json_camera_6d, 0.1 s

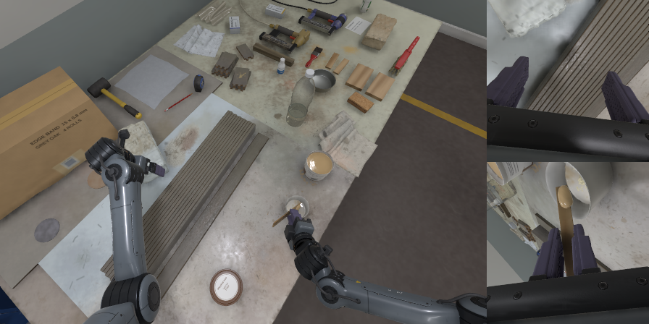R 173 187 833, -4 -40 91, -24 89 38, 17. L -326 33 811, 13 25 96, 99 2 -14, 94. Base. Head 0 64. Camera 950, 0 -44 -90
{"right": {"position": [0.173, 0.187, 0.833], "rotation": [0.970, 0.201, 0.134, -0.238, 0.893, 0.383], "gripper": 0.017}, "left": {"position": [-0.326, 0.033, 0.811], "rotation": [0.059, -0.967, 0.249, 0.989, 0.023, -0.143], "gripper": 0.094}, "base": [0.000, 0.000, 0.000], "head": [0.000, 1.116]}

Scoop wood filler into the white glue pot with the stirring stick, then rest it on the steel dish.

{"right": {"position": [0.179, 0.177, 0.831], "rotation": [0.851, 0.462, 0.249, -0.523, 0.786, 0.331], "gripper": 0.000}, "left": {"position": [-0.326, 0.033, 0.811], "rotation": [0.059, -0.967, 0.249, 0.989, 0.023, -0.143], "gripper": 0.094}, "base": [0.000, 0.000, 0.000], "head": [0.002, 1.116]}
